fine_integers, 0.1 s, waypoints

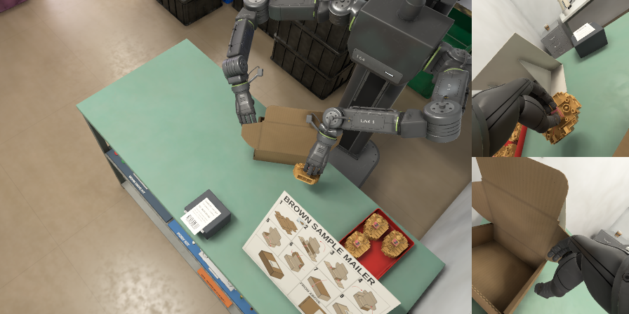R 526 -237 951, -13 34 -93, 76 64 13, 52, tips 12 7 104, 18 71 105, 4 72 105, -11 72 102, -23 73 92. L 559 21 943, 7 0 -100, -97 -23 -6, 11, tips 13 -27 104, 17 -50 105, 3 -51 104, -10 -46 102, -23 -48 91. Base. Camera 1203 162 2084, -40 -27 -88, -63 78 4
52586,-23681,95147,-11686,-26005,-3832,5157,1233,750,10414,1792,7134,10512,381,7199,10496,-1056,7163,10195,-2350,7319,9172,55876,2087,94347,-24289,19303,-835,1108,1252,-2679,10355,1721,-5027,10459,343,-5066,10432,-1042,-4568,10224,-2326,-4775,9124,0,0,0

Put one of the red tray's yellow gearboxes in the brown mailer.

52521,-23660,95211,-11652,-26031,-3892,5165,1235,733,10413,1789,7139,10509,387,7210,10493,-1052,7181,10196,-2353,7331,9169,55003,-3033,94187,-22627,20903,-1031,0,1386,-3598,10098,1757,-4518,10295,335,-4835,10363,-1044,-4655,10227,-2336,-4816,9126,-10,-46,-5
